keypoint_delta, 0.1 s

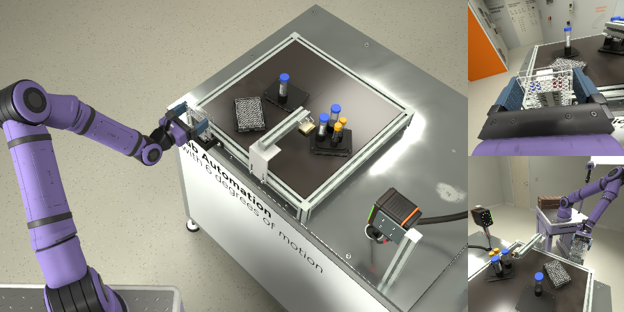R -141 1292 1059, 72 0 69, 69 -1 -72, 85. Camera 1475, -1 82 57, 100 1 0

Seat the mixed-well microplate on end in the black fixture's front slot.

R498502500507500494494501508
